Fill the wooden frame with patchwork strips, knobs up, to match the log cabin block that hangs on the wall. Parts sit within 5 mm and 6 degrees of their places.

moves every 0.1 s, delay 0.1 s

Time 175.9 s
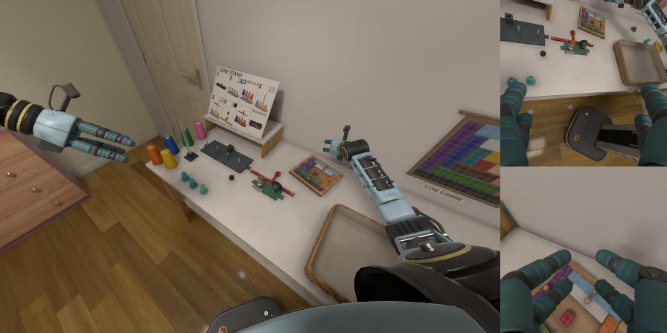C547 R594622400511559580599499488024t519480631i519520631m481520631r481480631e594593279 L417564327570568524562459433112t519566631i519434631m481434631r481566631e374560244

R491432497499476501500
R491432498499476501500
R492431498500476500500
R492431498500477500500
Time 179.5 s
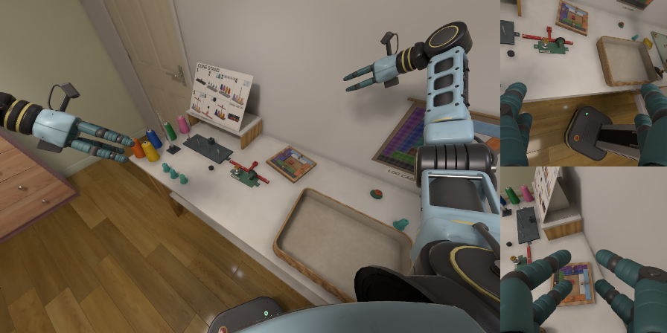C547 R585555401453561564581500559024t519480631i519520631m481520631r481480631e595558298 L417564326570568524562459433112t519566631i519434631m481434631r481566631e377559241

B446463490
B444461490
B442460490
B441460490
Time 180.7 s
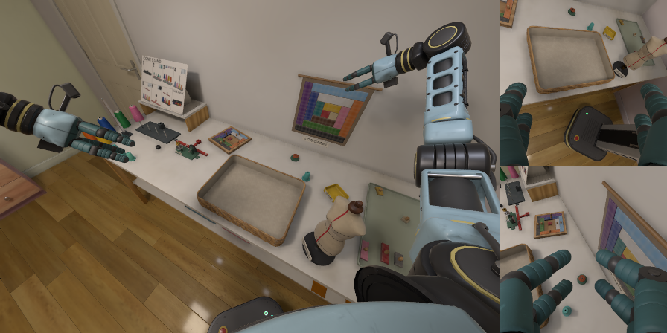C547 R585555401453561564581501559024t519480631i519520631m481520631r481480631e594558299 L417564327570568524562460433112t519566631i519434631m481434631r481566631e376559242

B458471493
B461474493
B466477494
B471480495
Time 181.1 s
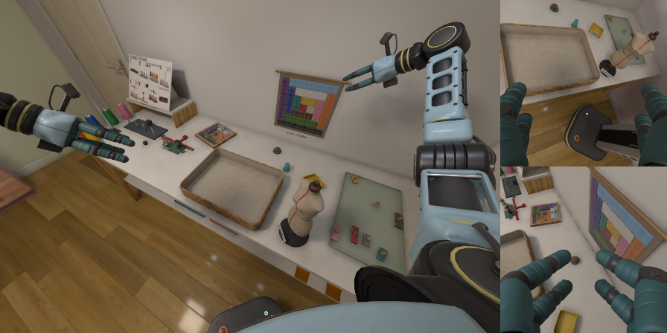C547 R585555401453561564581501559024t519480631i519520631m481520631r481480631e591558302 L417564327570568524562460433112t519566631i519434631m481434631r481566631e374560244

B476483496
B481487497
B487491498
B493495499
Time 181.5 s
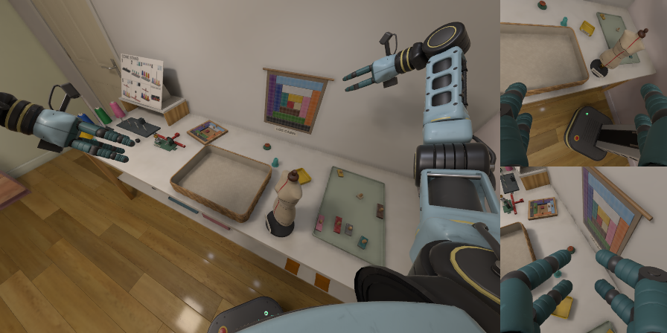C547 R585555402453561564581501559024t519480631i519520631m481520631r481480631e591558302 L417564327570568524562460433112t519566631i519434631m481434631r481566631e374560244

hold
hold
hold
hold
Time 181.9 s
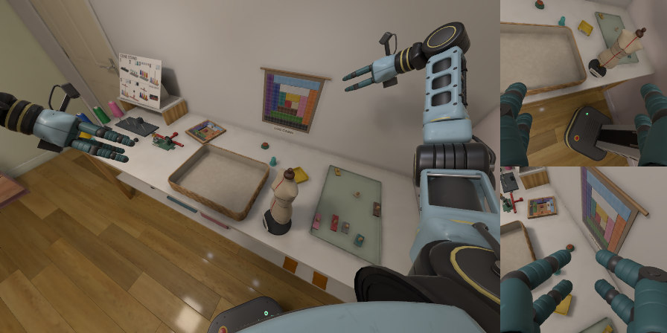C547 R585555401453561564581500559024t519480631i519520631m481520631r481480631e592558301 L417565327570568524562459433112t519566631i519434631m481434631r481566631e374559244

hold
hold
hold
hold
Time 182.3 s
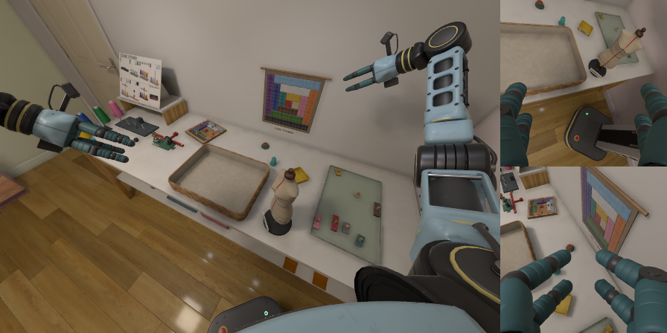C547 R585555401453561564581500559024t519480631i519520631m481520631r481480631e591558302 L417564327570568524562460433112t519566631i519434631m481434631r481566631e374559244

R497508492
R496518484500499500500
R494530474
R492538466500498500500
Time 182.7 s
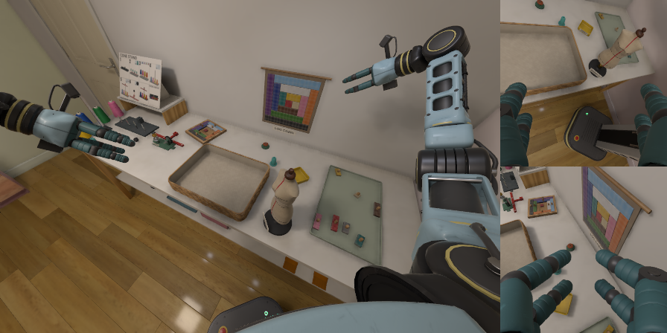C547 R585559398453561564581500559024t519480631i519520631m481520631r481480631e596564296 L417564326570568524562459433112t519566631i519434631m481434631r481566631e375559244

R490545461499497500500
R488548457499496499500
R487550456499496499500
R487551455499496499500
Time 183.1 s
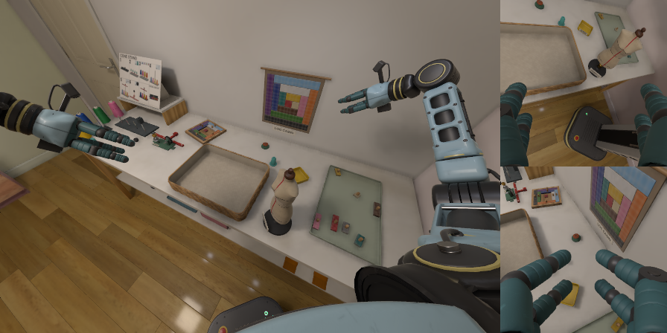C547 R581574386452561563579500561024t519480631i519520631m481520631r481480631e604575281 L417564327570568524562459433112t519566631i519434631m481434631r481566631e374559244

R488552454499496500500
R490552454499496500500
R490552454499496500500
R490553455499496499500
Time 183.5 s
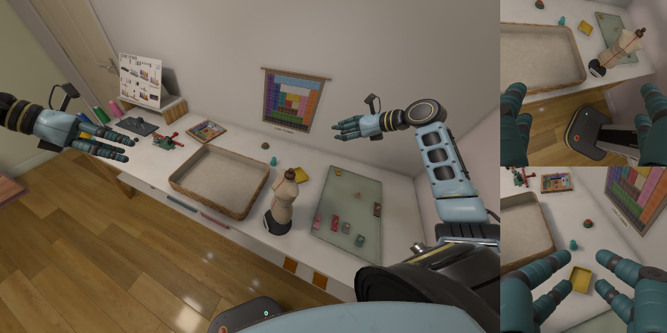C547 R577591372449561561577500564024t519480631i519520631m481520631r481480631e602590266 L417564327570568524562459433112t519566631i519434631m481434631r481566631e374559244

R489553456499496499500
R489553456499496499500
R489553456499496499500
R490553456498496499500
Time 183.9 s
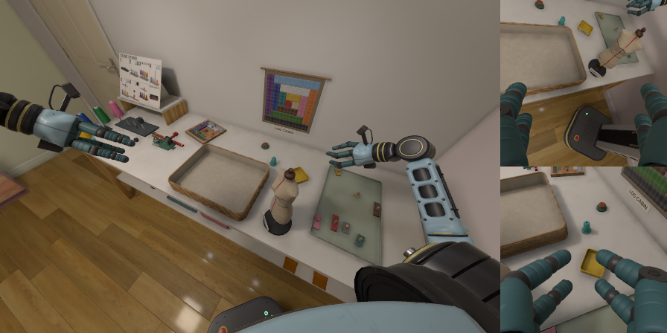C547 R573609357448562558574499567024t519480631i519520631m481520631r481480631e596601251 L417564327570568524562459433112t519566631i519434631m481434631r481566631e374559244

R490553457
R490554458499497500500
R490554460499496500500
R490555461499496499500
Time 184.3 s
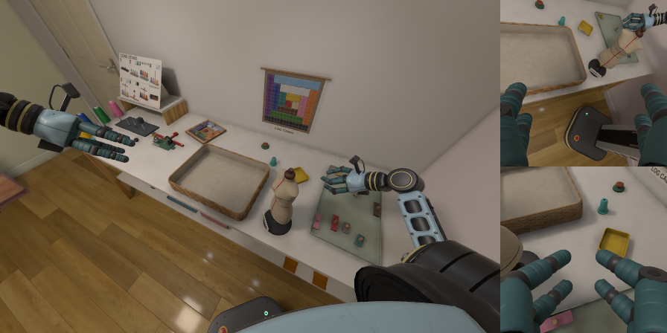C547 R569628343446563556571500570024t519480631i519520631m481520631r481480631e589605236 L417564327570568524562459433112t519566631i519434631m481434631r481566631e374560244

R491553465499497499500
R493551469499497499500
R495546476
R496540483
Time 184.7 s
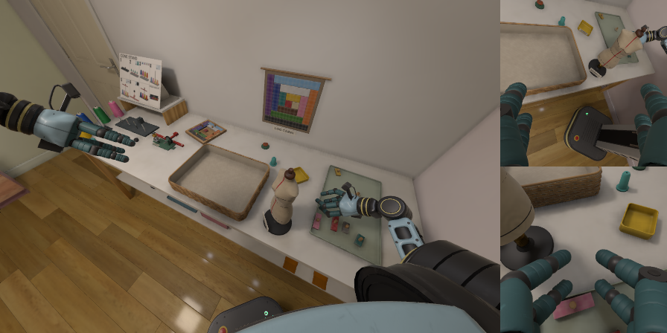C547 R566644333444564553569500572024t519480631i519520631m481520631r481480631e584607228 L417564327570568524562459433112t519566631i519434631m481434631r481566631e375560245

R498532489
R499524494
R500514497
R500507499
